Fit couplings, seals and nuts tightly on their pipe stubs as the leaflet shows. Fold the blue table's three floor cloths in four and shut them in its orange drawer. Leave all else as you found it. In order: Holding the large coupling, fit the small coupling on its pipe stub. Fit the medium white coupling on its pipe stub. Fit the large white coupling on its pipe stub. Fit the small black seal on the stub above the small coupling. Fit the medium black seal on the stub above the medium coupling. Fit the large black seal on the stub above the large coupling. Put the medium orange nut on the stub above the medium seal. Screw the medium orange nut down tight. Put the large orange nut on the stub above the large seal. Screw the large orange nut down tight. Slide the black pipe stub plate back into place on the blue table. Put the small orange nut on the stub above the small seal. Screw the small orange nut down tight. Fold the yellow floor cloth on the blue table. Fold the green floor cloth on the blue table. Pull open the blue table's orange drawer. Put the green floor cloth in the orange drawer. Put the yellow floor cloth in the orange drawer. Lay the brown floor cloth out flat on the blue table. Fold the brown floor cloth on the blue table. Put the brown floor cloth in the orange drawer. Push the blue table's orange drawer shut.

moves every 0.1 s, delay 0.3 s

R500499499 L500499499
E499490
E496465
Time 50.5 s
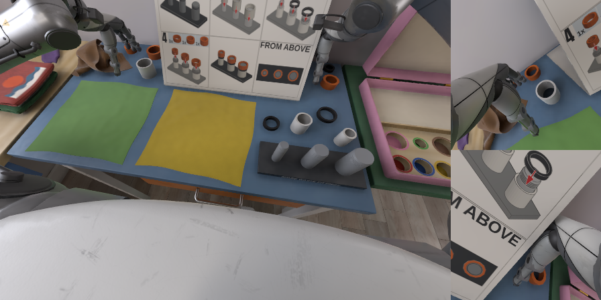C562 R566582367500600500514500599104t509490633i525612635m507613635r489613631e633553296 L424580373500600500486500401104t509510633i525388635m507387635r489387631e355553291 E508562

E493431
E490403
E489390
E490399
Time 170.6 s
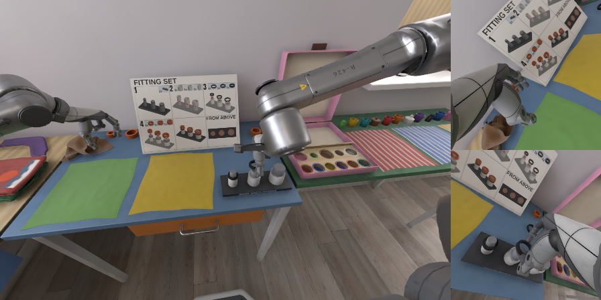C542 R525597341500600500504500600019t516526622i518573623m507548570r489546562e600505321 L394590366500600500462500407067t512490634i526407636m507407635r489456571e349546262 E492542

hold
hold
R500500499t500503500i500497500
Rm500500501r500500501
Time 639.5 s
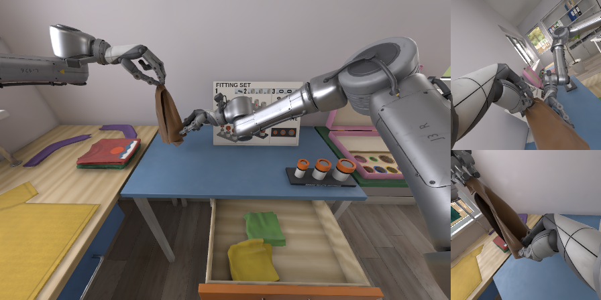C538 R459581384422547458455506589000t517541636i527555636m507555636r489547560e570520329 L446538389557582510420558486000t518455633i526440635m507441634r489453560e379510299 E500538

Rt502516495 Lt500492497
Rt502516495 Lt500492497
Rt502516495 L501499499500501501500t500492497
R504497499502501498500t502516495 L499499500t500492497
R506495501503503496500t502516495 L498499501500501502500t500492497
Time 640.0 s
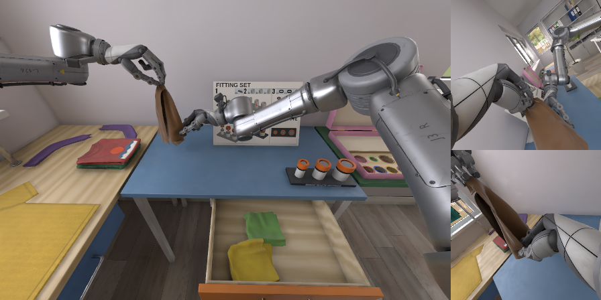C538 R459581384422547458455506589000t517542636i527555636m507555636r489547560e570520329 L446538389557582510420558486000t518455633i526440635m507441634r489453560e379510299 E500538

R507493502504504494500t502516495 L496500502500501503500t500492497
R507492502505504493500t502516495 L496500502500501503500t500492497
R509491502505505492500t502516495 L496502503500501503500t500492497
R509491502506505492500t502516495 L495502504500502503500t500492497
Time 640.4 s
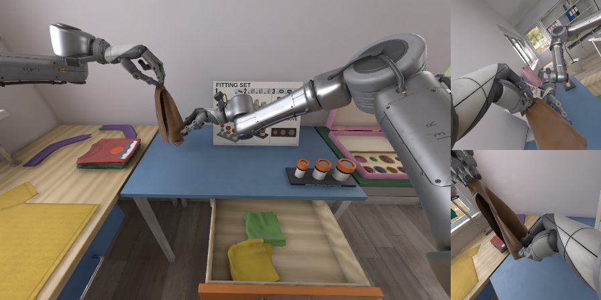C538 R461580385423551462458505591000t517542636i527555636m507555636r489547560e571518328 L445538390555583509418556487000t518455633i526440635m507441634r489453560e379510300 E500538

R509491502506505492500t502516495 L495502504499502504500t500492497
R509491503506506491500t502516495 L496502504499502504500t500492497
R509489503506506490500t502516495 L496502504500502504500t500492497
R509489503507506490500t502516495 L495503504500502504500t500492497
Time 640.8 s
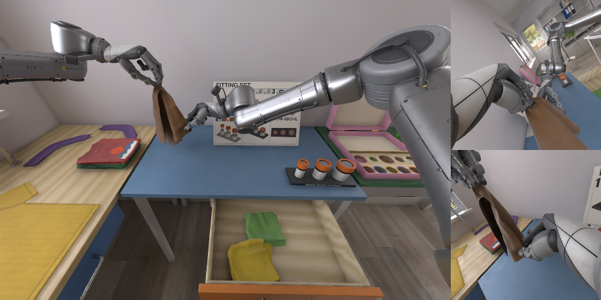C538 R464577387427562471465502594000t517542636i526555636m507555636r489547560e576516327 L442539392552585508416553489000t518455633i526440635m507441634r489453560e382511303 E500538

R508488503507507490500t502516495 L495504504500502504500t500492497
R509487504507507490500t502516495 L495504504500502505500t500492497
R509486504507507489500t502516494 L496504505500502505500t500492497
R509487504508507489500t502516494 L496504504500502505500t500492497
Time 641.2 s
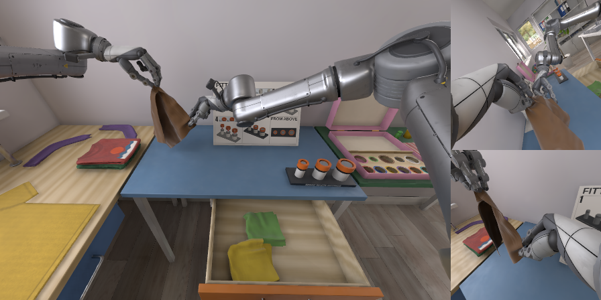C538 R468574390435574484473498596000t517542636i526555636m507555636r489547560e579514325 L440541394547588506413548491000t518455633i526440635m507442634r489453560e385511306 E500538

R507487504508507489500t502516495 L496505504500502504500t500492497
R507487505507507489500t502516495 L497506505500502504500t500492497
R507486505507507489500t502516495 L497506505499502505500t500492497
R507486504507507489500t502516495 L498506504499502505500t500492497
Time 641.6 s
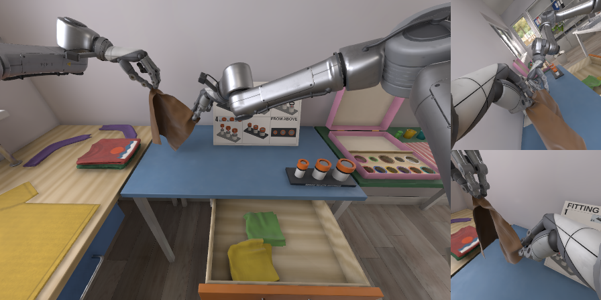C538 R472569393446584499483491598000t517542635i526555636m507554636r489547560e579509323 L437543396542591504409542493000t518455633i526440635m507442634r489453560e389513310 E500538

R506486504507506489500t502516494 L499505503500502504500t500492497
R505486504507506489500t502516494 L498506503500502504500t500492497
R504487504507506490500t502516495 L498506503500501504500t500492497
R504488504506506491500t502516495 L499506503500501504500t500492497
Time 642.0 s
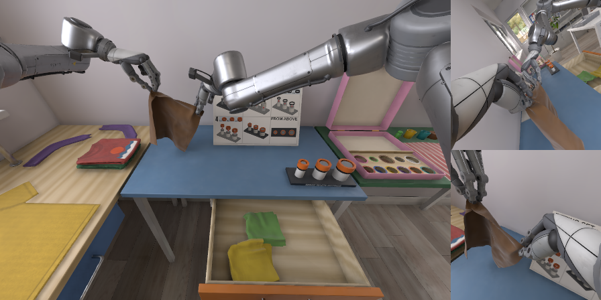C538 R475564396460591512490483598000t517542636i526555636m507554636r489547560e574501320 L435546399536593502407536496000t518455633i526440635m507442634r489453560e394516314 E500538

R504488504506506491500t502516495 L500505503500502504500t500492497e516519514
R504488504506506491500t502516494 L500505502500502504500t500492497e516523516
R503490504505505492500t502516494 L501506501500502504500t500492497
R503490503505505493500t502516495 L501505501499501503500t500492497
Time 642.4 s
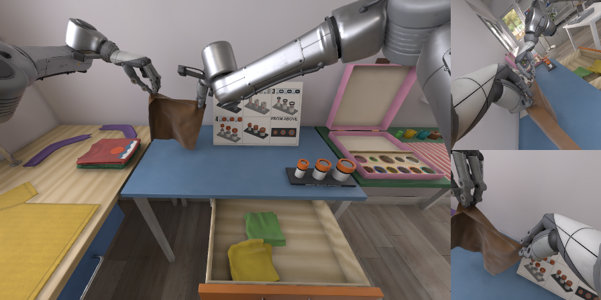C538 R477559399475594523496475597000t517542636i526554636m507554636r489547560e568495318 L434549401532595501405532498000t518455633i526440635m507442634r489453560e398519318 E500538

R502491502504504494500t502516495 L502504500499501503500t500492497
R502492502504503495500t502516495 L502504499t500492497
Rt502516495 Lt500492497
R502497499501501499500t502516495 Lt500492497
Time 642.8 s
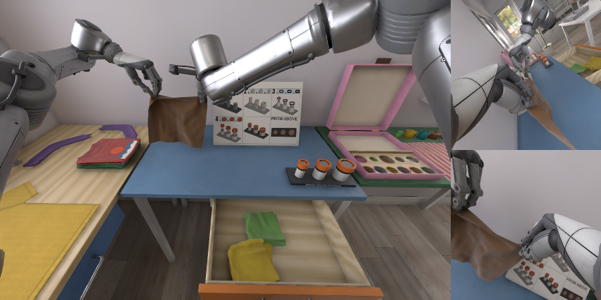C538 R479555401487594531500468595000t517542635i526554636m507554636r489547560e561491316 L433552403527596500404527500000t518455633i526440635m507441635r489453560e403525323 E500538

Rt502516494 Lt500492497
Rt502516494 Lt500492498
Rt502516495 Lt500492498
Rt502516495 Lt500492497
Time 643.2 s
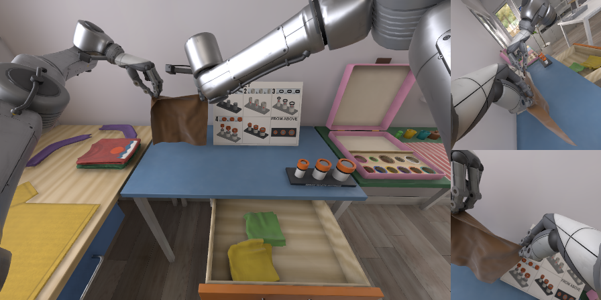C538 R479553401491594534501466594000t517542635i526555636m507554636r489547560e558490315 L433553404526596499404526500000t518455633i526440635m507441635r489453560e406528325 E500538

Rt502516495 Lt500492497m499505498
Rt502516495 Lt500492497
Rt502516495 Lt500492497
Rt502516495 Lt500492497
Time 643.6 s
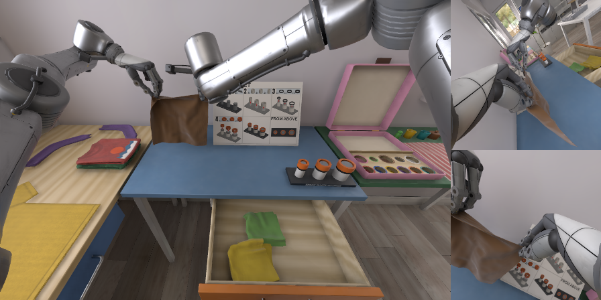C538 R479553401491594534501466594000t517542635i526555636m507554636r489547560e558490315 L433553404526597499403526500000t518455633i526439635m507441635r489453560e406528325 E500538

Rt502516494 Lt500492497
Rt502516494 Lt500492497
R501499499t502516495 Lt500492497
R500500501t502516495 L500500499501498501500t500492497
R498502505501500499500t502516495 L498502502501493501500t500492497
R496503509t502516495 L497503505500490500500t500492497
R495502509501500499500t502516495 L495503505500489500500t500492497
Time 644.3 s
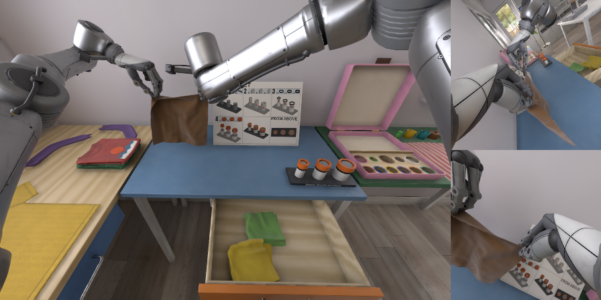C538 R479553402491594534501466594000t517542635i526555636m507554636r489547560e558490315 L433553404526597500403526500000t518455633i526439635m506441635r489453560e406528325 E500538

R496502509501500499500t502516495 L496504507500489500500t500492497
R497502509502501499500t502516494e487507504 L496503507501489500500t500492497
R497502509t502516494 L497503507501490500500t500492497
R496501509t502516495 L496502506501490500500t500492497
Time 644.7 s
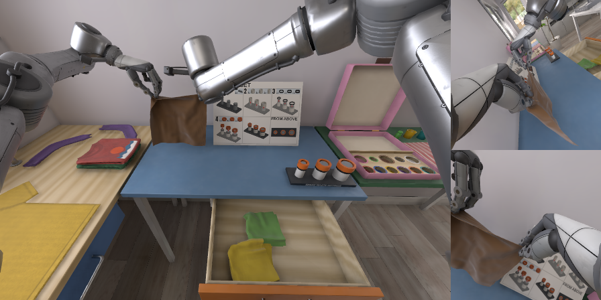C538 R477555406493593535500465594000t517542635i526555636m507554636r489547560e555492316 L431554407525597503404526487000t518455633i526439635m506441635r489453560e402525322 E500538

R497502510501500499500t502516495 L496503507500489500500t500492498
R496503509t502516495 L496503508500489500500t500492498
R497506506502500499500t502516494 L497506504501492500500t500492497
R499510500503500499500t502516494 L499510499501496501500t501491497
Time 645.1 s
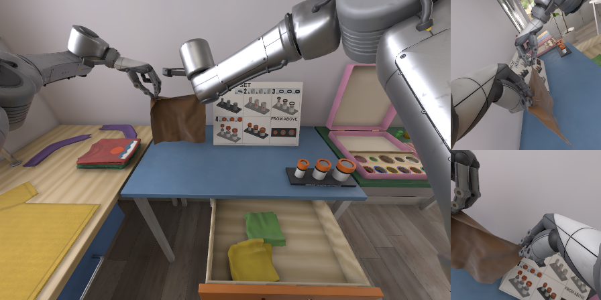C538 R475556410494593536501464593000t517542635i526555636m507554636r489547560e551494318 L429556411525597507407526473000t518455633i526440635m506441635r489453560e398523319 E500538

R501514495503501499500t502516495 L501513495t501491497
R502515494t502516495 L501514494t501491497
R502515493502501499500t502516495e497508504 L501514492t501491497
R501514490503500499500t502516494e496505502 L501514489500501500500t501491497
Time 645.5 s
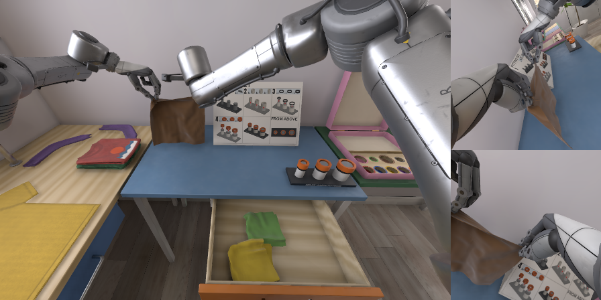C538 R474560412496592539500461592000t517542635i526554636m507554636r489547560e548498319 L428560413524597509410525464000t518455634i526440635m506441635r489453560e394522317 E500538

R500513487504500499500t502516494 L501513487500502500500t501491497
R501513485503501499500t502516495 L501513485500503501500t501491497
R501514484503501498500t502516495 L501513484500504501500t501491497
R501514484503501498500t502516495 L501514484500504501500t501491497
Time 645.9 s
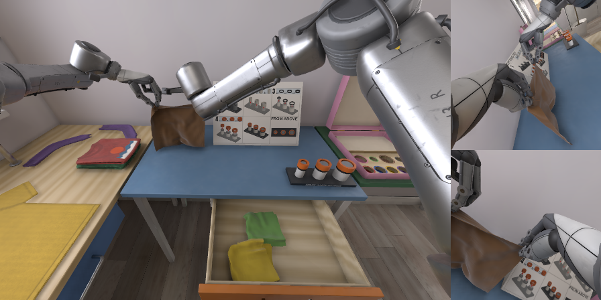C538 R474566409497591542500458591000t517542635i526554636m507554636r489547560e548499320 L428566410524597509410525465000t518455634i526439635m506441635r489453560e390522314 E500538

R501515483503500499500t502516494 L500514483500503501500t501491497
R501516482502500500500t502516494 L501514482499504502500t501491497
R502516481502500500500t502516495e496505503 L501514481499504502500t501491497
R502516481t502516495 L502515481499504502500t501491497
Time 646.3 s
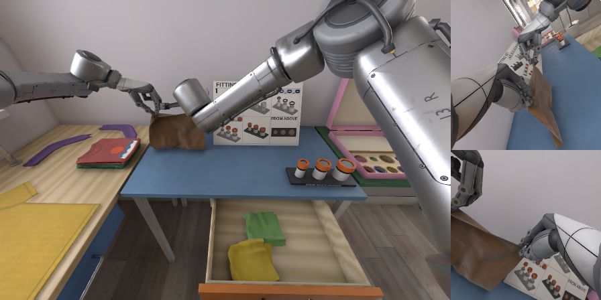C538 R474572403500589547501453589000t517542635i526554636m507554636r489547560e548501321 L428572404523597508408524470000t518455634i526439635m506441635r489453560e385523311 E500538

R501516480501500499500t502516495 L501515480500504503500t501491497
R501517480501500500500t502516495 L501516480499505503500t501491497
R501516481502500500500t502516495 L501516481499505503500t501491497i498506499
R501516481t502516494e494508503 L502516481499504503500t501491497
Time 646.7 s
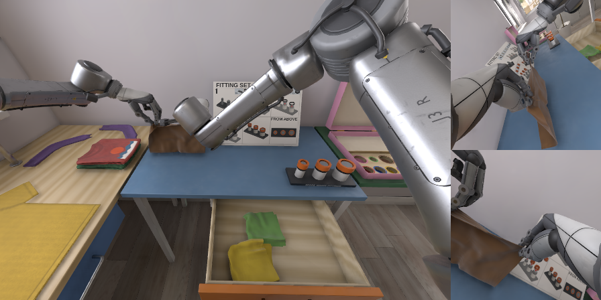C538 R474579396500587549500451587000t517541635i526554636m507554636r489547560e547502322 L428579397520598506406521475000t518455634i526439635m506441635r489453560e380523307 E500538

R501517481501500500500t502516494e492508502 L501516481500504503500t501491497i498507498m500505498e496500496
R501517480501500500500t502516494 L501515480500504503500t501491497
R502517480502500500500t502516495 L501515480499504503500t501490497m500505498
R502516481t502516495 L501515481499504503500t501490497i499507498
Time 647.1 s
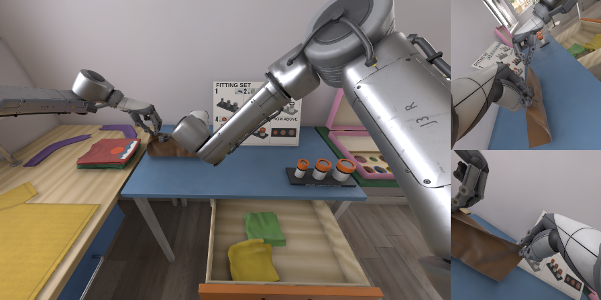C538 R474586388500586551500449586000t517541635i526554636m507554636r489547560e546505323 L428587389516599504403517481000t518455634i526439636m506441635r489453560e377523304 E500538

R501516481501500499500t502516495 L501516481499504503500t501490497
R501516481501501499500t502516495 L501516481499505503500t501490496i498508497m500506497
R501517480502500500500t502516495e498521508 L501516480499505503500t501490496
R502516481t502516495e500524509 L501516481500504503500t501490496i498508497
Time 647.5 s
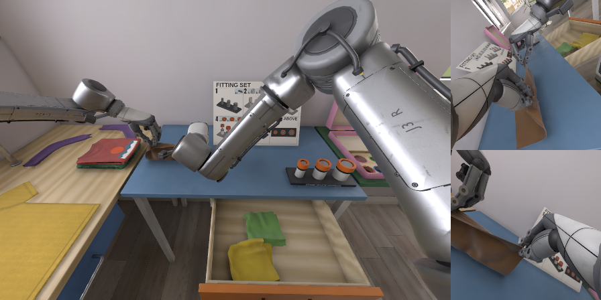C538 R474593380499585553500447585000t517541635i526554636m507554636r489547560e544508324 L428593381512599503402513486000t518455634i526439636m506442635r489453560e374522301 E500538

R502517481501500500500t502516494 L501516481500504503500t501489496
R501516481502500500500t502516494 L501516481499504503500t501489496
R501517480t502516495 L501516481499504503500t501489496
R502517481502501500500t502516495 L501515481499504503500t501489496
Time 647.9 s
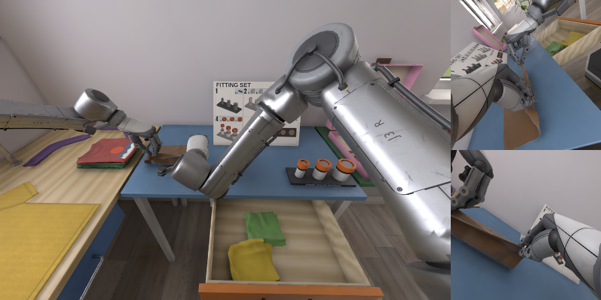C538 R474601373500584555500445584000t517541635i526554636m507554636r489547560e543515327 L429601374508600502401509492000t518455634i526439636m507442635r489453560e372523299 E500538

R502516481t502516495e489514502 L502514481499504503500t501489496
R503514482501500500500t502516495e491511501 L502514482500503503500t501489496
R504512484t502516495 L503512484500502503500t501489496m500506498
R505510486t502516495e500514503 L505510486500501504500t501489496
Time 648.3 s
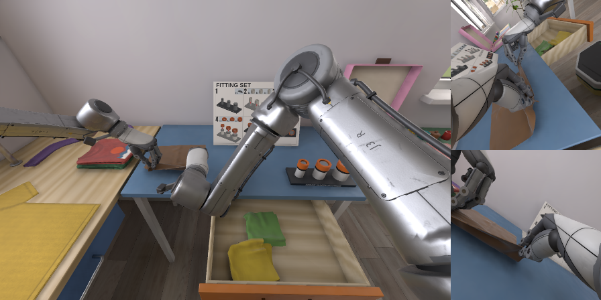C538 R474608365500582557501443582000t517541635i526554636m507554636r489547560e539522328 L429608366505600500400505498000t518455634i526439636m507442635r489453560e371523297 E500538

R506508487t502516494e505520505 L506507488500500504500t501489496
R507508488t502516494e508521506 L506507488500500504500t501489496
R507507489t502516495 L507506488500500503500t501489496
R508505491t502516495 L508505490500500502500t501489496e499505501
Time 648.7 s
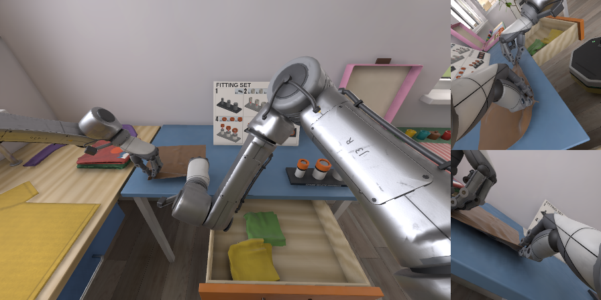C538 R475613359500582557501443582000t517542635i526554636m507554636r489547560e537526329 L430613360500600500400500500000t518455634i526439636m507442635r489453560e370523296 E500538

R509503492t502516495 L508503492t501489496
R509503492t502516495 L508503492t501489496
R507502494t502516495 L506501494t501489496
R504500497t502516495 Lt501489496
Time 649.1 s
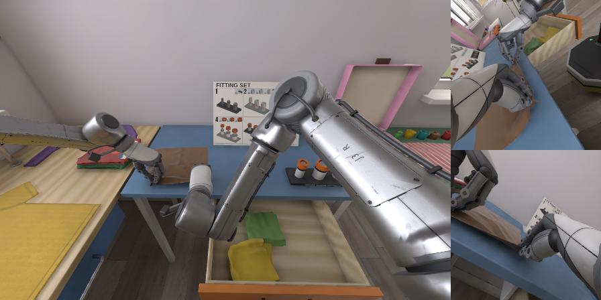C538 R478616355500582557501443582000t517541635i526554636m507554636r489547560e539533331 L433616356496600500400496500000t518455634i526439636m507442635r489453560e369523296 E500538

R502499499t502516494 Lt501489496
Rt502516494 L500499500t501489496
Rt502516495 Lt501489496
Rt502516495 L500500500500500500500t501489496
Rt502516495 L499502500500500499500t501489496
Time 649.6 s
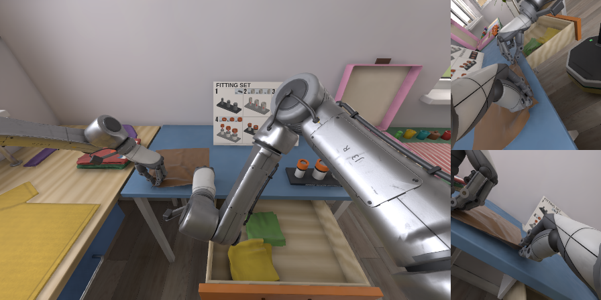C538 R480617353500582557501443582000t517542635i526554636m507554636r489547560e540534331 L435617354496600500400496500000t518455634i526439636m507442635r489453560e369523296 E500538

Rt502516495 L499503500500500498500t501489496
Rt502516495 L499503500500500498500t501489496
Rt502516495 L499502500500500498500t501491497i499507498m499505498r500501501
Rt502516494 L498501499t500496499i499506499m500503499r500502505
Rt502516494 L497501499t499504500i500500499m500497499r500503507
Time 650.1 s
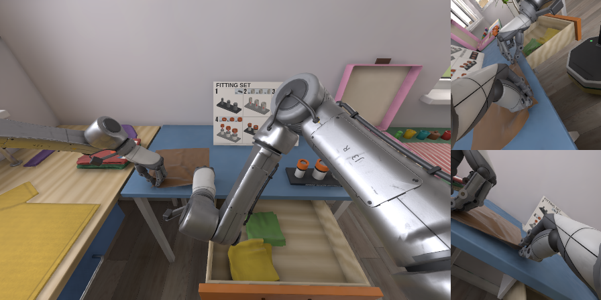C538 R480617353500582557501443582000t517542635i526554636m507554636r489547560e540534331 L434618354498600500400498501000t518455634i526439636m507442636r489453560e369525295 E500538

Rt502516494 L496501499t499507500i500498499m500496499r500501506
Rt502516495 L496501500t499505501i499500499m500498500r500501506
Rt502516495 L497500500t499504500i499499500m500498500
Rt502516495 L497500499t499505500i499497500m500496500
